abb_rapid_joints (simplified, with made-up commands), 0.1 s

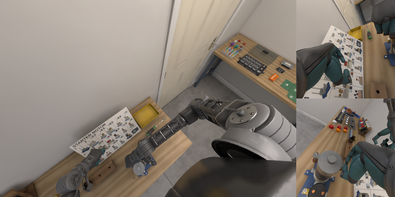R joints 17 31 -80 107 21 -43 8, 232 49 197, -7 2 -100, 34 94 0, 4, tips 19 34 105, 18 61 108, 6 44 70, -10 41 62. L joints 1 36 -29 102 -122 57 132, 401 161 232, 0 0 -100, -34 94 0, 13, tips 17 -27 106, 18 -67 108, 6 -44 74, -10 -40 66. Torso joints 744. Base. Camera 200 -46 1026, 28 -32 -90, -75 -66 0
T_ROB_R: MoveAbsJ [17.1,30.8,-79.6,107.2,21.4,-43.4,8.4], v10, fine, tool0;
T_ROB_R: g_MoveTo 3.8;
T_ROB_R: Set_thumb [18.9,33.8,105.2];
T_ROB_R: Set_index [18.1,61.0,107.7];
T_ROB_R: Set_middle [6.3,44.2,70.3];
T_ROB_R: Set_ring [-10.0,41.2,62.2];
T_ROB_L: MoveAbsJ [1.0,36.0,-29.1,102.3,-121.9,57.4,131.8], v10, fine, tool0;
T_ROB_L: g_MoveTo 13.2;
T_ROB_L: Set_thumb [17.0,-27.0,106.0];
T_ROB_L: Set_index [17.7,-66.8,107.7];
T_ROB_L: Set_middle [6.0,-43.6,74.0];
T_ROB_L: Set_ring [-10.0,-40.0,65.9];
Set_torso [743.7];
Set_base [0.0,0.0,0.0];

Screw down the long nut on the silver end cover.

T_ROB_R: MoveAbsJ [17.1,30.8,-79.6,107.3,21.4,-43.4,8.4], v10, fine, tool0;
T_ROB_R: g_MoveTo 3.5;
T_ROB_R: Set_thumb [10.2,33.9,105.3];
T_ROB_R: Set_index [25.8,59.3,107.8];
T_ROB_R: Set_middle [6.3,44.2,70.4];
T_ROB_R: Set_ring [-10.0,41.1,61.8];
T_ROB_L: g_MoveTo 13.4;
T_ROB_L: Set_thumb [16.9,-27.0,106.0];
T_ROB_L: Set_index [17.7,-66.7,107.6];
T_ROB_L: Set_middle [6.0,-43.7,74.2];
T_ROB_L: Set_ring [-9.9,-40.0,65.1];
Set_base [0.0,-0.2,0.0];
